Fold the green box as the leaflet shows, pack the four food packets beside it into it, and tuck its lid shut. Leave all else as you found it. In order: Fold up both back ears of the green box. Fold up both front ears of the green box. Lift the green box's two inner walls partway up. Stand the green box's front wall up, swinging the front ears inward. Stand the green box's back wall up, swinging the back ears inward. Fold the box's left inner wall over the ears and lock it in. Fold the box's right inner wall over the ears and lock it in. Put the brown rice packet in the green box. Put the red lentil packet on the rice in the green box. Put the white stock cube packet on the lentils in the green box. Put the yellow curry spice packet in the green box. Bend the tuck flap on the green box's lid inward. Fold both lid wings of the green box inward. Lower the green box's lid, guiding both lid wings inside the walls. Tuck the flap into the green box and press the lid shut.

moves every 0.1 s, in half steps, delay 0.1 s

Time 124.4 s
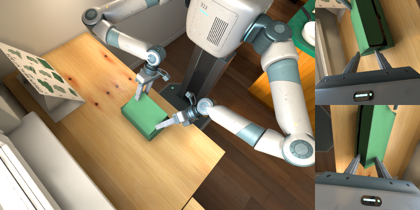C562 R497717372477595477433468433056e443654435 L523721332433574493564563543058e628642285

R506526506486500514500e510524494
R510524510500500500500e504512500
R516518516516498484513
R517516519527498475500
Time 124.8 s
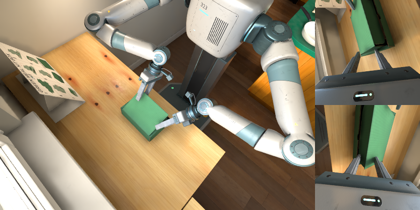C562 R498721373471591471435459436054e444658434 L523721332433574493565563543058e628642285

R519516521531500471508
R517522519525500475500
R514528514519500481500
R510534510
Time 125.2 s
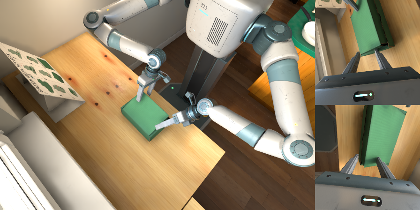C562 R501723375483597484431477431071e443657435 L523721332433574493565563544058e628642285

R504532506506500492500
R502524504
hold
hold
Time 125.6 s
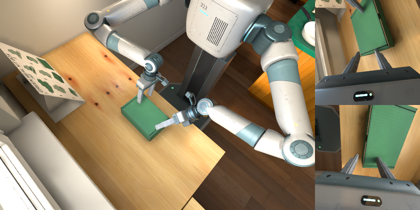C562 R502728376489599488431484430071e443660437 L523721332433574493565563544058e628642285

R500502504502500500500
hold
hold
hold
